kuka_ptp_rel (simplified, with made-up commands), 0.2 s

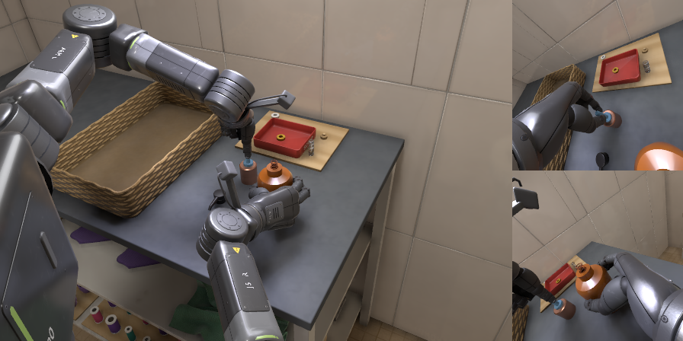R joints 57 -9 -89 84 -11 -55 146, 420 319 894, 15 90 -42, 99 -16 0, 64, tips 16 8 124, 24 87 125, 6 88 126, -10 43 56, -22 42 51. L joints 114 74 -124 120 57 -96 124, 392 445 905, 0 0 -100, -22 -98 0, 0, tips 17 -37 125, 16 -56 126, 7 -45 63, -10 -43 56, -22 -42 51. Torso joints 271. Base. Camera 261 -326 1472, 15 77 -63, 97 -24 -7

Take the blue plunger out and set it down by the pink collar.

R: GRIP(49.2)
L: PTP_REL {A1 -0.12, A2 -0.33, A3 0.04, A4 -0.30, A5 0.39, A6 -0.27, A7 0.68}
L: SET_thumb({thumb_x -0.8, thumb_y 3.1, thumb_z 0.7})
L: SET_index({index_x -0.3, index_y -2.0, index_z 0.1})
